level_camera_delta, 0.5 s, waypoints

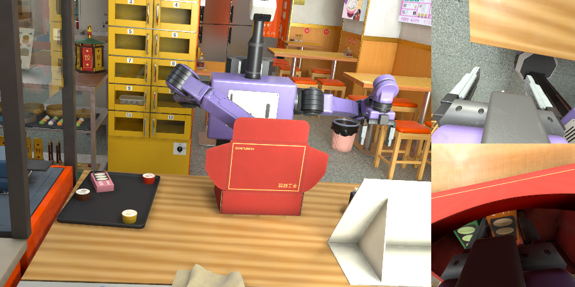R 184 627 1322, 0 100 0, -100 0 -10, 60. L 641 485 1591, 1 100 0, -100 1 -4, 94. Base. Camera 650, 3 32 95, 100 -8 0

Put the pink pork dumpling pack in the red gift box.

R500443500500500500500 L500500500 B500500500
